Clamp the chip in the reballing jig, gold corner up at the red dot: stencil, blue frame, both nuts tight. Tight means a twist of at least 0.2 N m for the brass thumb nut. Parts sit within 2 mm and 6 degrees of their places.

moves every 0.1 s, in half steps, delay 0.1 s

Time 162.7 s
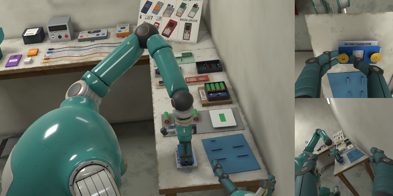C531 R540675440507507599590542491126t500425646i512574647m488574647e483723382 L509733532500600500505500600025t500522646i512479647m488479647e483639593

hold
L500500500500502500500t500495500i500505500m500504500
Lt500494500m500505500
L500500500500504500500t500497500i500506500m500505500
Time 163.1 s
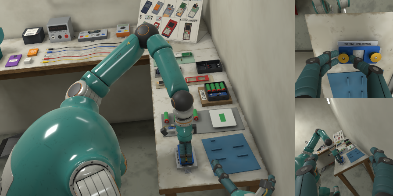C531 R540675440507507599590542491126t500425646i512574647m488574647e483723382 L509733532500600500505500600023t500520646i512481647m488481647e483639593

L500500500500508500500t500500499i500503500m500505500
L500500500500520500500t500495498i500503499m500502499
L500500500500536500500t500491497i500505498m500503498
L500500500500566500500t500488496i500507497m500505498
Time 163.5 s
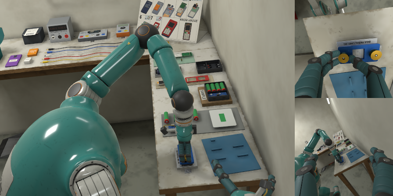C531 R540675440507507599590542490126t500425646i512574647m488574647e483723382 L509733532500600500521500598019t500519646i512483647m488484647e484640594

L500500500499596499500e505518510
L501500499499610499500
L500500497500614497500i500508497
L499500499500614497500
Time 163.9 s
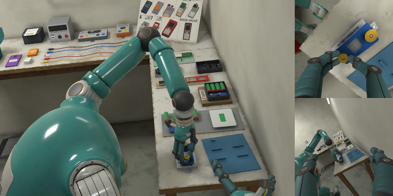C531 R540675440507507599590542490126t500425646i512574647m488574647e483723382 L510733532500600500583500555018t500518646i512483647m488484646e485645596

L499500499499612499500e503516508
L499500499499612499500
L499500499500614497500
L499500499500614497500e505518507
